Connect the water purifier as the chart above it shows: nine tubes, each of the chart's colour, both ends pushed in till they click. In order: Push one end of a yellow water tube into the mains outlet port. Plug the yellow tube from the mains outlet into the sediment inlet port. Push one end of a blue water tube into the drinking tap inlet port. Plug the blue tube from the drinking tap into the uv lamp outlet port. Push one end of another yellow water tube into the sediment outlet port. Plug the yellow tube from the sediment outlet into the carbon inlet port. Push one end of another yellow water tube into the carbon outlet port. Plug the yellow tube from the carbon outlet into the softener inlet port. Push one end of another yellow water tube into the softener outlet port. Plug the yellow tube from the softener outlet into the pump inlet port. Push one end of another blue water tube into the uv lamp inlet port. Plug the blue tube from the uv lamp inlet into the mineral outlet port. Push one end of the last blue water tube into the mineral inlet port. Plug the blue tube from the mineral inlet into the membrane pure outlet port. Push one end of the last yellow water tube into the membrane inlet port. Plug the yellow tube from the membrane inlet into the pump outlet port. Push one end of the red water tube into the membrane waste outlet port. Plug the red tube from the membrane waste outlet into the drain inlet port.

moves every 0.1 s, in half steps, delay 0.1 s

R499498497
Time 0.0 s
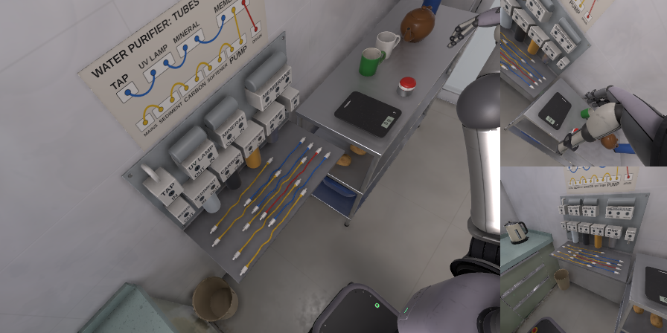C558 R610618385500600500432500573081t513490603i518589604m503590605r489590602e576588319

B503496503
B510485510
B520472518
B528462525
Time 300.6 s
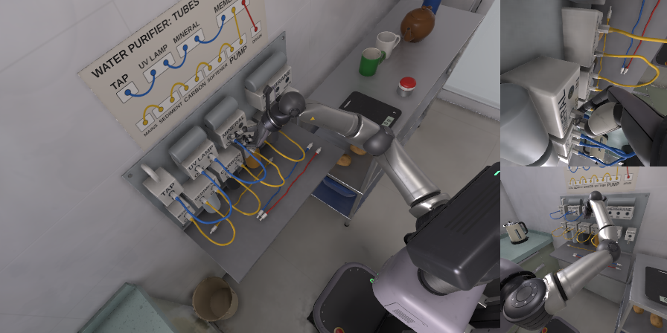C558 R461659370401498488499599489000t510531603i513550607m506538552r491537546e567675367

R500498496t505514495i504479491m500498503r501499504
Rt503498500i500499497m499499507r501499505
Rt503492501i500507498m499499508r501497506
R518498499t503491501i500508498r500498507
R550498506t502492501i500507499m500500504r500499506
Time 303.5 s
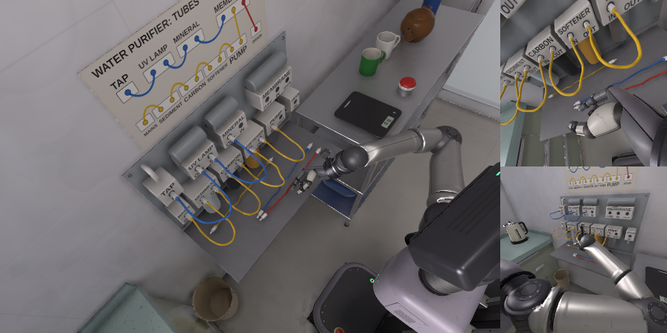C558 R504701343431534436459554573013t513521605i513557606m505536562r492534556e616688369

R482566482542472504500
R482564482542474504500
R482564482543474505500
R482564482543472505500
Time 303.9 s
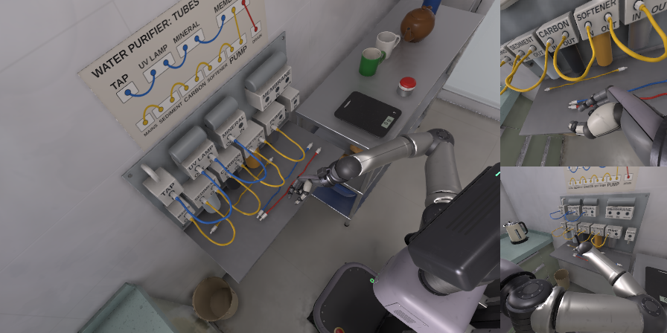C558 R501713340440547436446535577013t513521605i513557606m505536562r492534556e612692370

R482566482543472505500
R482566482543472505500
R469566487542474504500e460530503
R447570497540474504500e442536504
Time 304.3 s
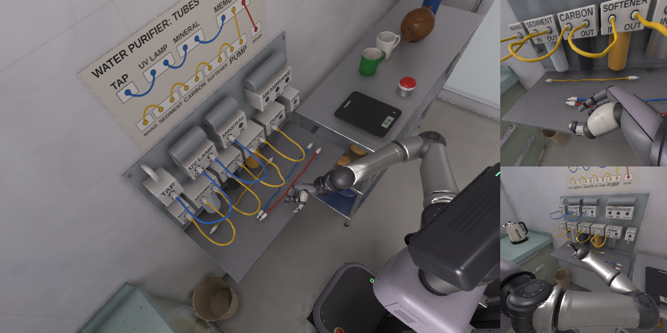C558 R498724337448561440434515573013t513521605i513557606m505536562r492534556e608695371

R418564514533478503500e420538504
R393556529523484501500
R379538540514492502500
R378520542
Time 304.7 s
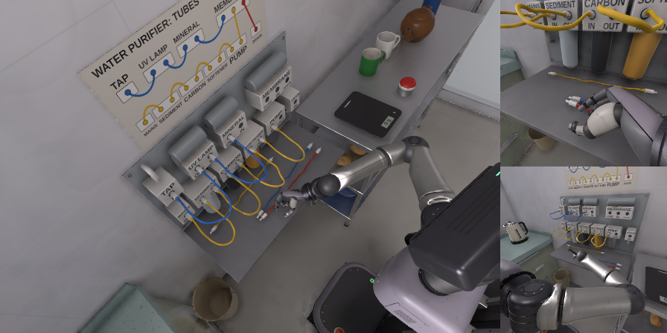C558 R486735340454570446425501566013t513522605i513557606m505536562r492534556e593700371

R401508534
R438500519
hold
hold
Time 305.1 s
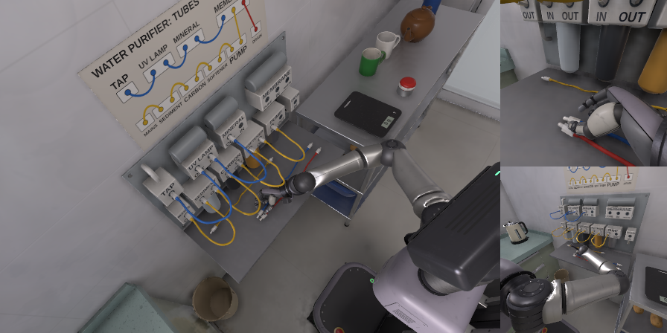C558 R471737345454571447424500565013t513522605i513557606m505536562r492534556e582700370

R498496499
hold
R502498496
R517498485500494500500e513504501
R530498474500490500500e527506503
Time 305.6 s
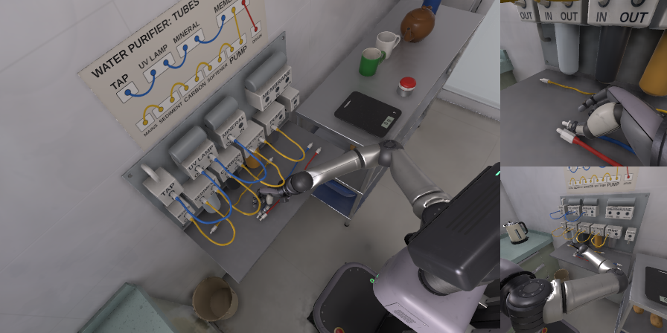C558 R470737345453571447425500566013t513522605i513557606m505536562r492534556e582700370

R530498474500490500500e524500504
Re514500502
hold
hold
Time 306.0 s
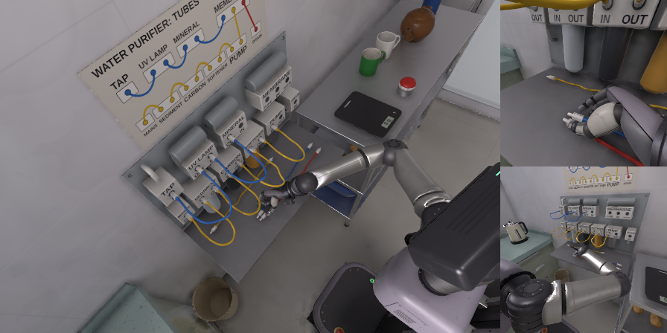C558 R475736342456571445422500562013t513522605i513557606m505536562r492534556e585700371

hold
R488506508498498499500
R477512514
R477518514
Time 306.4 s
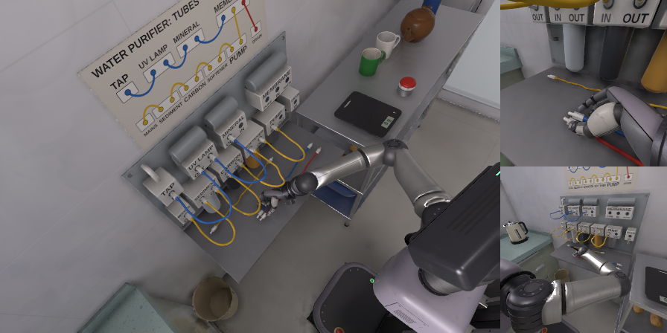C558 R473737343457571444421500561013t513522605i513557606m505536562r492534556e584700371

R483520510
R481516514
R475512518
R476510516t497502499
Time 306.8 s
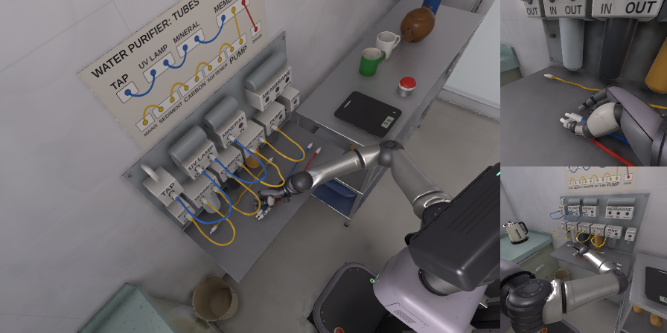C558 R470740345457570443421501561015t516519605i513557606m505536562r492534556e581700370

R485510509t496504499
R497514501t495505499
R501518498t494506499
R501518498t494507499
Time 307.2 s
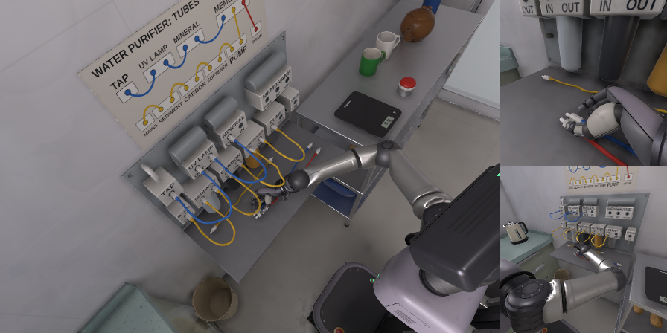C558 R469740346457570443421500561015t517519605i513557606m505536562r492534556e580700370

Rt492507499
hold
Rt490507498
Rt489507498
Rt488507498
R497512501503500499500t488507498
R497508503505500498500t487508498
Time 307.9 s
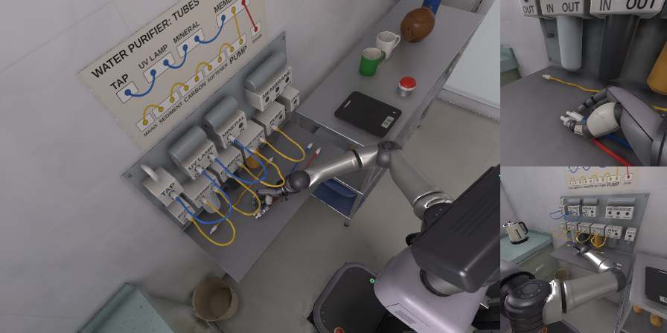C558 R469740346457570443421500561014t517521605i513557606m505536562r492534556e580700370

R492506508
R484506517t487508497
R481510520t487508497
R484518517
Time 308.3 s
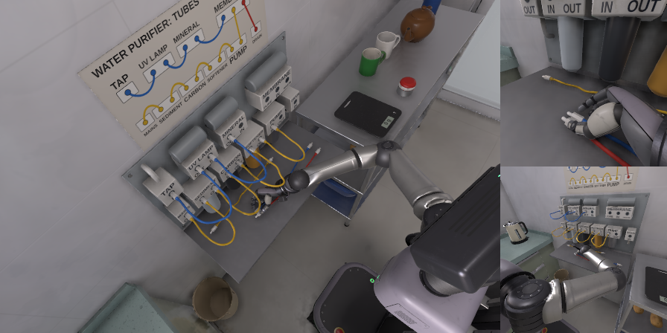C558 R468739347457571444421500561012t513522604i513557606m505536562r492534556e578699370

R488522514t489507497e493514495
R485524515
R481524520t490506498
R474524526
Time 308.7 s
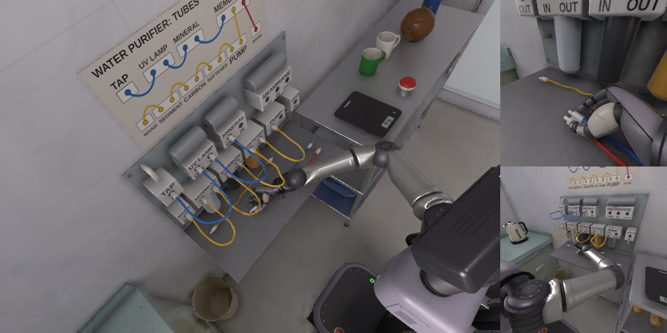C558 R466740349457571444421500561013t512521604i513557606m505536562r492534556e576700369

R476522522
R482518516
R492502503t494507498i500497499
R503496497i500496499
